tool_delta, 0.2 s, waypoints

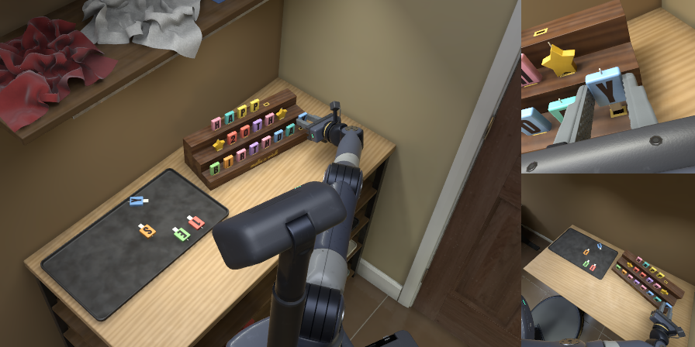R 195 1371 1472, -57 35 74, 79 0 61, 31. Base. Camera 1461, 3 74 67, 100 -4 0

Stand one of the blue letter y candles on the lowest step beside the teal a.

R490500504500499500496
